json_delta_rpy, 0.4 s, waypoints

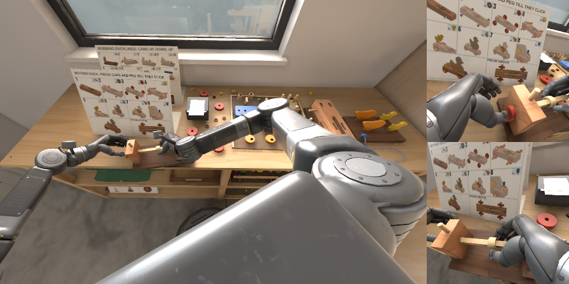R 452 22 64, 22 67 -71, 90 -42 -11, 23, tips 16 27 124, 21 66 126, 4 64 125, -12 58 121, -28 60 109. L 523 153 63, -23 -70 -67, -95 31 0, 40, tips 15 -19 124, 21 -75 125, 4 -75 125, -12 -75 122, -27 -77 110. Base. Head -27 55. Camera 66 -32 602, 49 -26 -83, -46 -89 1

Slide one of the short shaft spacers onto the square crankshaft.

{"right": {"position": {"x": 17.4, "y": 54.5, "z": 0.2}, "rotation": {"roll": 0.9, "pitch": -0.6, "yaw": -0.8}, "grip": 0.08, "thumb": {"thumb_x": 0.0, "thumb_y": 3.0, "thumb_z": -0.9}, "index": {"index_x": -0.2, "index_y": -4.1, "index_z": -0.9}, "middle": {"middle_x": 0.0, "middle_y": -0.9, "middle_z": -0.3}, "ring": {"ring_x": 0.0, "ring_y": 1.3, "ring_z": 0.1}, "little": {"little_x": 0.1, "little_y": 0.0, "little_z": 0.0}}, "left": {"position": {"x": -0.2, "y": -0.1, "z": 0.2}, "rotation": {"roll": 0.0, "pitch": 0.0, "yaw": 0.1}, "thumb": {"thumb_x": 0.9, "thumb_y": 0.0, "thumb_z": -0.6}, "index": {"index_x": 0.8, "index_y": 0.4, "index_z": 0.2}, "middle": {"middle_x": 0.0, "middle_y": 0.1, "middle_z": 0.0}, "ring": {"ring_x": 0.0, "ring_y": -0.5, "ring_z": 0.0}, "little": {"little_x": 0.0, "little_y": 0.2, "little_z": 0.0}}, "base": {"forward": 0.0, "left": 0.3, "turn_left": 0.0}, "head": {"pan": -0.1, "tilt": 0.0}}
